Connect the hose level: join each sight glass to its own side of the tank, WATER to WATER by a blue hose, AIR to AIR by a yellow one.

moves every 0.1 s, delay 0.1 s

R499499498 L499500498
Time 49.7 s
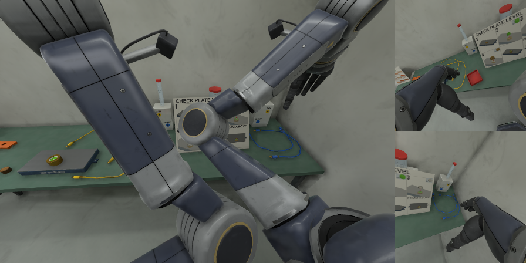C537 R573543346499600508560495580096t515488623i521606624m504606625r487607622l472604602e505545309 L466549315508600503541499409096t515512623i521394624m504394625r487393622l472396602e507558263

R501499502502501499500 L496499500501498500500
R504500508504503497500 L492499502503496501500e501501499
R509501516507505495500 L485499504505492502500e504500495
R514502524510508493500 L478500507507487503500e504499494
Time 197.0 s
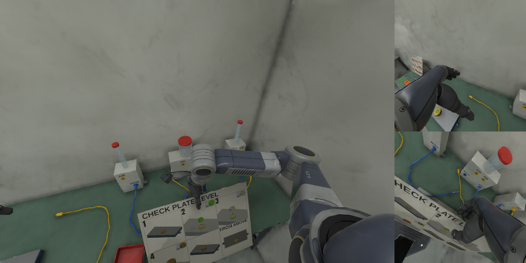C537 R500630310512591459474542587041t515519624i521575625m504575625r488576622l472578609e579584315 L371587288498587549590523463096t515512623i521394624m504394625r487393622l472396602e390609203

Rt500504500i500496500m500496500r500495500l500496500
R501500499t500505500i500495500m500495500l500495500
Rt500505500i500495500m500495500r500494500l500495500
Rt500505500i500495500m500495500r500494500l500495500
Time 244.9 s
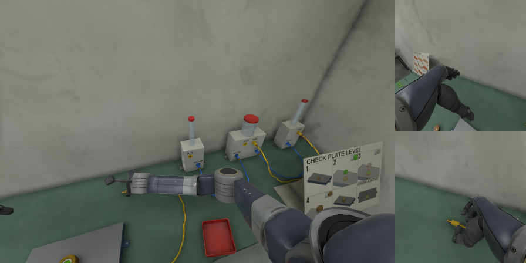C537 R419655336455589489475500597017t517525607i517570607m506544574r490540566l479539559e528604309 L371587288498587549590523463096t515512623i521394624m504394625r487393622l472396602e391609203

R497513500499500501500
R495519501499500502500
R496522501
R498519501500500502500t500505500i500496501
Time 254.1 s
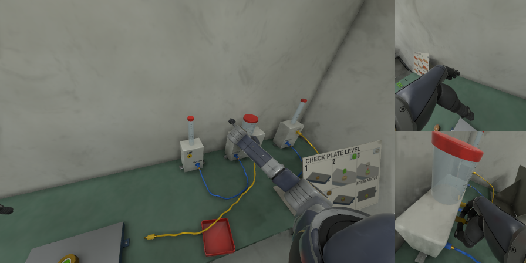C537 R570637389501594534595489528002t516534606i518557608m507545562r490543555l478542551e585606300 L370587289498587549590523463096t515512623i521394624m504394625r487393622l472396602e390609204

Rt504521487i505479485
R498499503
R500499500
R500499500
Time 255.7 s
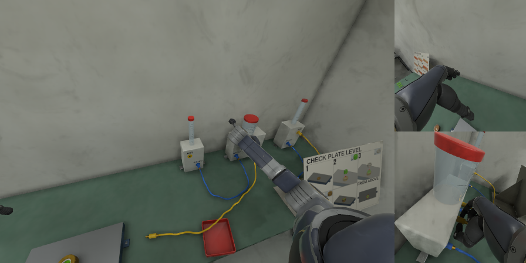C537 R570637389500594534595489529007t517531606i518561608m507545562r490543555l478542551e586606298 L371587288498587549590523463096t515512623i521394624m504394625r487393622l472396602e390609203

R500485490500498501500i499505500m500498507r500498506l500499503
R497475482500495502500m500500506l500500502e512496493
R492468475500492502500m500500505r500500502e515496490
R485470470501489503500r500500502l501500502e513500487
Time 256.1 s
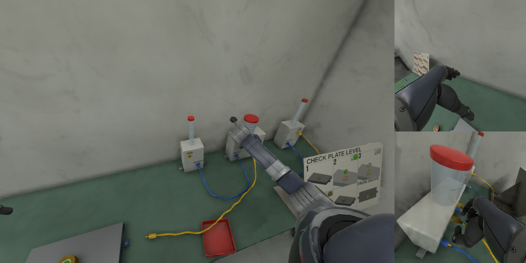C537 R569630384497594534594491533016t517525607i517569608m507543571r490541562l478540555e589606296 L371587288498587549590523463096t515512623i521394624m504394625r487393622l472396602e390609202

R477477467500486504500r500500502e510505485
R472486467499484505500r500500502l500500502e506508485
R469493468499483505500r500500502l500500502e504509485
R468498470499483505500e502510486
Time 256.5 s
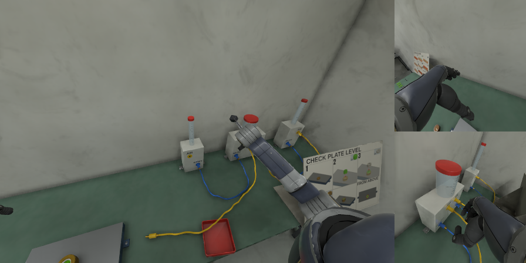C537 R560620371485593533586496551016t517525607i517569608m507543574r490541564l478540557e594608289 L371587288498587549590523463096t515512623i521394624m504394625r487393622l472396602e390609203

R468501471498484505500e499510487
R468503472498484504500r500499501l501499501e498510488
R468504473498483504500e498510489
R470504474498484505500e498509490
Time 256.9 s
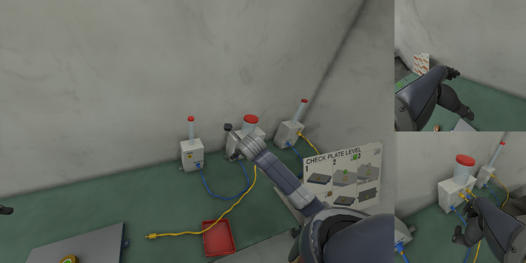C537 R545621358472592526571502571016t517525607i517569608m507543574r490541565l478540559e594612283 L371587288498587549590523463096t515512623i521394624m504394625r487393622l472396602e390609203

R473504478498485504500e498507491
R482503485498489503500e499504494
R491501492499493502500
hold
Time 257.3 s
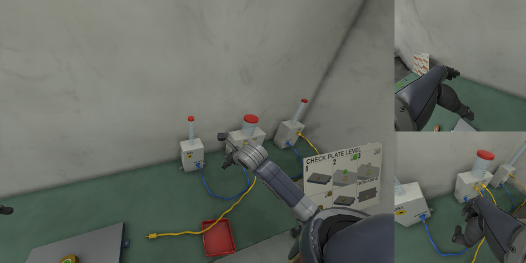C537 R533622348462591516554507584016t517525607i517569608m507543574r490540566l479539559e593615280 L371587288498587549590523463096t515512623i521394624m504394625r487393622l472396602e390609203

hold
hold
hold
B500501500
B497508500
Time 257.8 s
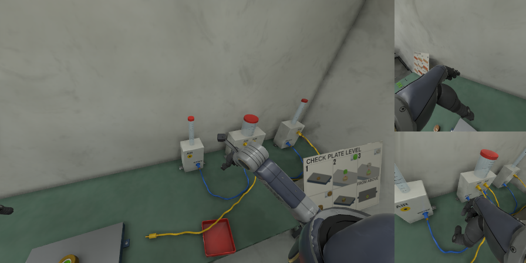C537 R532622347461591515551508586016t517525607i517569608m507543574r490540566l479539559e593616279 L371587288498587549590523463096t515512623i521394624m504394625r487393622l472396602e390609203

B491520500
R498498497500500500500 B485533499
B481543499
B479550499
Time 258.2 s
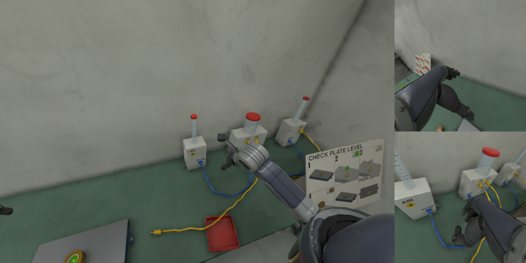C538 R531623347461591514551509585016t517525607i517569608m507543574r490540566l479539559e591615277 L370586287497587548590523463096t515512623i521394624m504394625r487393622l472396602e389609201

B478552499
B479548499
B483540500
B487530500
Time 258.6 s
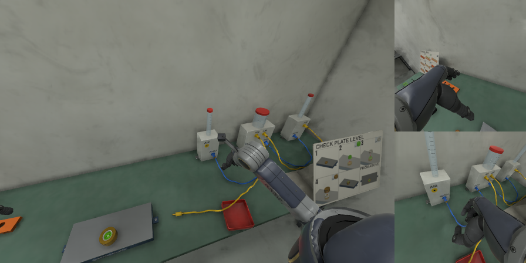C537 R533622348461591514551508585016t517525607i517569608m507543574r490540566l479539559e594616280 L371587288498587549590523463096t515512623i521394624m504394625r487393622l472396602e391609204

B493517500
hold
hold
hold
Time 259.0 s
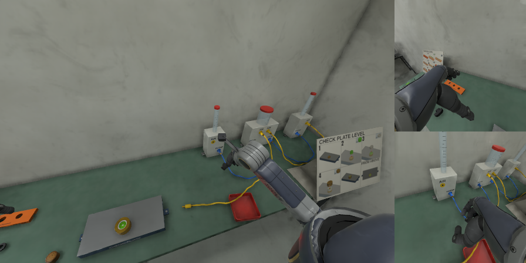C537 R533622348461591515551508585016t517525607i517569608m507543574r490540566l479539559e595616280 L371587289498587549590523463096t515512623i521394624m504394625r487393622l472396602e391609204

hold
hold
hold
hold
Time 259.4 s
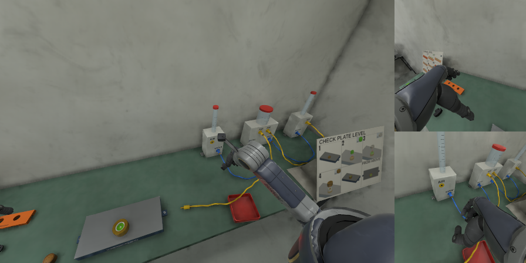C537 R532622347461591514551509586016t517525607i517569608m507543574r490540566l479539559e593615279 L371587288498587549590523463096t515512623i521394624m504394625r487393622l472396602e390609203

hold
hold
hold
R495503495500498500500
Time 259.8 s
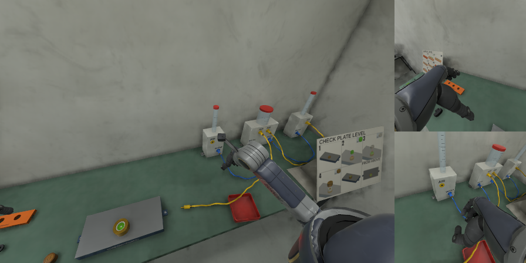C537 R532622347461591514551509585016t517525607i517569608m507543574r490540566l479539559e593615279 L371587288498587549590523463096t515512623i521394624m504394625r487393622l472396602e390609203

R488508489501496500500
R479513483502492500500
R471517477502487501500e495511484
R466518473502485501500e496510483
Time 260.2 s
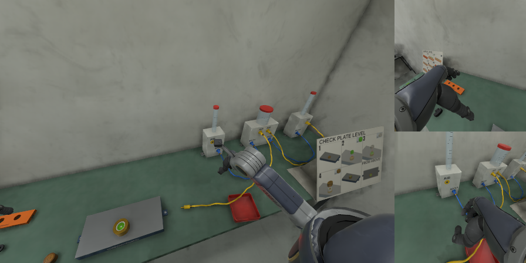C537 R527626343460591513545507589016t517525607i517569608m507543574r490540566l479539559e591618276 L371587288498587549590523463096t515512623i521394624m504394625r487393622l472396602e390609203

R465518472503484501500e496509484
R465519473503484501500e498507486
R466519473502483502500e500503489
R467521474502483502500e502501492
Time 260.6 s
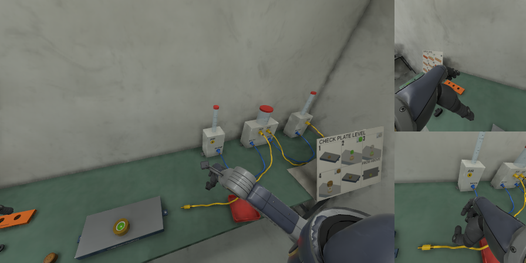C537 R511634331457590506522504597016t517525607i517569608m507543574r490540566l479539559e590622269 L371587288498587549590523463096t515512623i521394624m504394625r487393622l472396602e390609203

R468525475502484502500e504499495
R472529478502485502500
R479532483502487502500
R488528489501492501500
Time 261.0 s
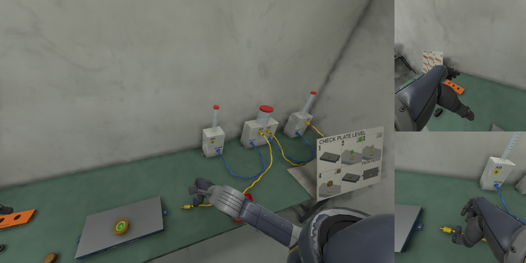C537 R498644321454589499500502600016t517525607i517569608m507543574r490540566l479539559e591622266 L371587288498587549590523463096t515512623i521394624m504394625r487393622l472396602e390609203

R496520495500496500500
R500510499
hold
hold
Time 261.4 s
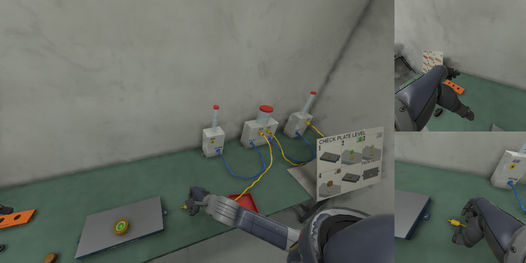C537 R493655317454589495489500599016t517525607i517569608m507543574r490540566l479539559e593621266 L371587288498587549590523463096t515512623i521394624m504394625r487393622l472396602e390609203

R501499499
R500501499
R497508501500500499500
R494516502501499498500
R494521502501499498500
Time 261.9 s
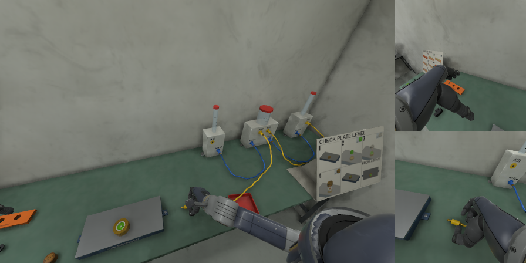C537 R492655318454589495489500599016t517525607i517569608m507543574r490540566l479539559e592622266 L371587288498587549590523463096t515512623i521394624m504394625r487393622l472396602e390609203

R496522502500499498500t500504500i500496500
R499517501t501505500i501495500
R500510500i501495500
R501504499i501495500
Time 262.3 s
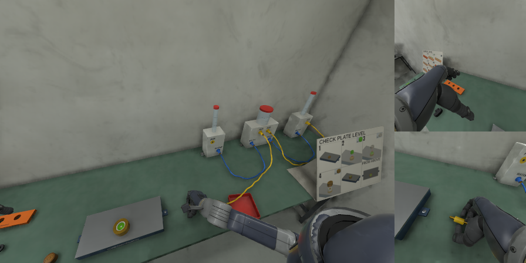C537 R490665319457590494487500599013t517527607i517567608m507543574r490540566l479539559e589624266 L371587288498587549590523463096t515512623i521394624m504394625r487393622l472396602e390609203

Rt500501500i501495500
Rt499502500i500495500
Rt499503500i500495500
Rt499504500i499500500
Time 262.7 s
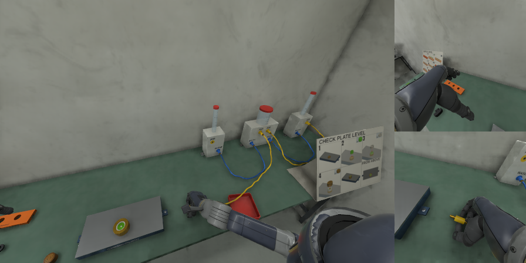C537 R490666319457590494487500599006t518530607i518560608m507543574r490540566l479539559e589624266 L371587288498587549590523463096t515512623i521394624m504394625r487393622l472396602e390609203

Rt499500500i500499500
Rt501507496i502491495m500501499r500500499l500500499
R501502500t501515491i503484490m500500497r500500497l500500498
Rt502521487i504480486m500500497l501500497
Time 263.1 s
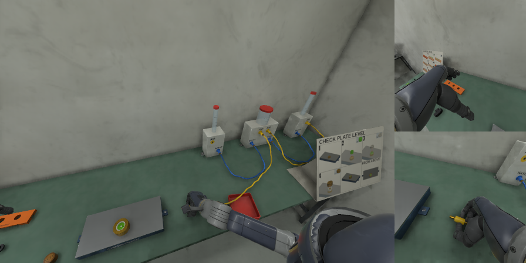C537 R490666319457590494487500599003t518532606i518558608m507543573r490540566l479539559e589624266 L371587288498587549590523463096t515512623i521394624m504394625r487393622l472396602e390609203

Rm500500497r500500497
Rt502521488i503480487m500500497r500500497l501501498
R501497500m500500497r500500497l500500498
R501491500m500500497r500500497l500500498
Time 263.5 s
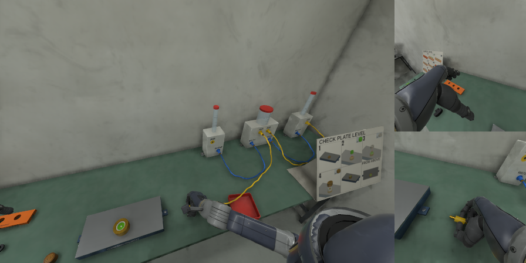C537 R490666319457590494487500599001t518534605i519557607m507544569r490540562l479539556e589624266 L371587288498587549590523463096t515512623i521394624m504394625r487393622l472396602e390609203

R500481502500501500500t503518490i504481488m500500497r500501497l500500498
R498469507500503501500t502514493i503484491m500500497r500501497l500501498
R494462515500506503500t501510495i502488494m500500497r500501497l500501498
R492459522500508504500t501508496i502490495l500501498
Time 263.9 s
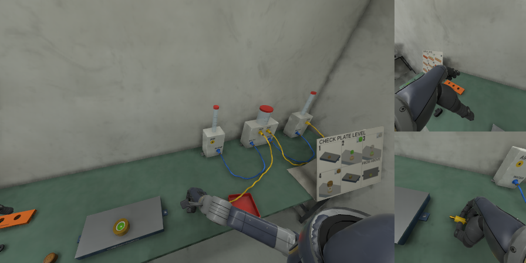C537 R489658320456590495490500599001t518534606i518557608m507544565r490540558l479540553e587625267 L371587288498587549590523463096t515512623i521394624m504394625r487393622l472396602e390609203

R493462525500510504500t501510495i502488493m500501498r500501499e470512512
R497467526500512503500l500501499e474506518
R504474527500514501500t502512493i503486491r499502499e480501522
R510481528500516500500t501509496i502489494m500501500e486497523
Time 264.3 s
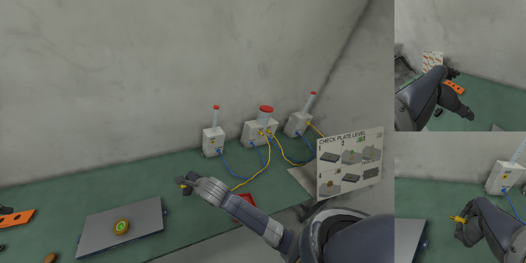C537 R486642332452587502505501600002t518534606i518558608m507544562r490541556l478541551e576629272 L371587288498587549590523463096t515512623i521394624m504394625r487393622l472396602e391609203

R514486528500518499500e490494523
R516490527500518498500e492492522
R517492526500518498500e493492521
R518493526500518498500e492491522
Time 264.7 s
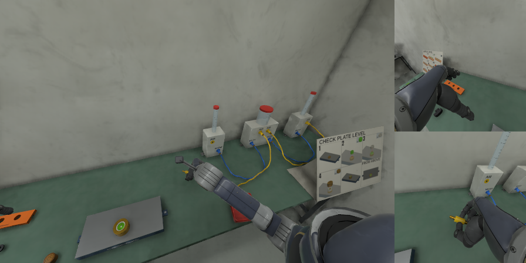C537 R492635344455588513530501595002t518534606i518557608m507545562r490543556l478542551e570627282 L371587288498587549590523463096t515512623i521394624m504394625r487393622l472396602e391609203

R519494526499518498500e492490521
R520495525499518498500e492490519
R521497523499519497500e493490517
R523498522499519497500
